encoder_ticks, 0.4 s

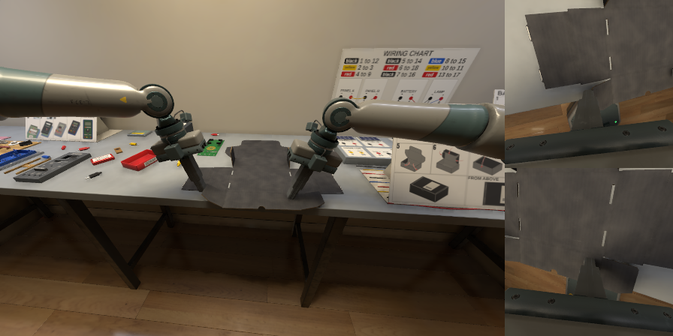R joints 111 42 -98 112 113 -73 71, 544 -120 17, 2 31 -95, -4 -95 -31, 0. L joints 127 40 -117 108 -55 68 -126, 554 159 38, -1 -27 -96, -4 -96 27, 0. Torso joints 468. Base. Head 0 32. Camera 143 2 365, 85 0 -53, 0 -100 0
3315,2529,938,3326,3328,1212,2853,0,3495,2509,711,3275,1422,2823,612,0,468,0,0,2048,2048,2411

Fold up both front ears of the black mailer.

3310,2528,937,3327,3327,1218,2853,0,3491,2417,740,3258,1454,2771,668,0,467,0,0,2048,2049,2411
